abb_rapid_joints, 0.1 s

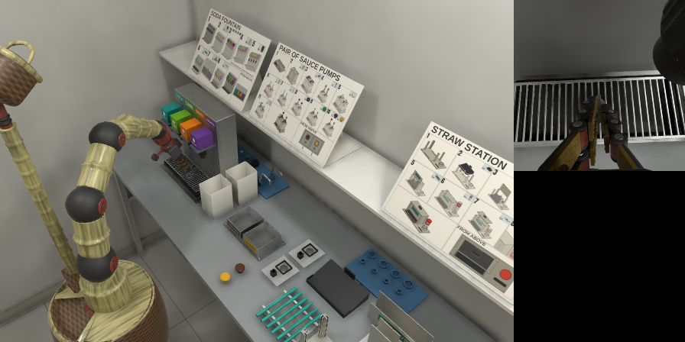R joints -41 13 41 73 -25 38 60, 602 403 82, 39 -1 -92, -2 -100 0, 5. Torso joints 159. Base. Camera -106 -1032 1398, 47 60 -65, 78 -63 -2
MoveAbsJ [-41.1,12.7,41.1,73.0,-25.1,38.4,60.2], vmax, fine, tool0;
g_MoveTo 5.3;
Set_torso [158.5];
Set_base [0.0,0.0,0.0];

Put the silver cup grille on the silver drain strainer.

MoveAbsJ [-41.2,13.4,41.0,72.4,-25.1,38.4,60.2], vmax, fine, tool0;
g_MoveTo 0.0;
Set_base [0.0,0.1,0.0];
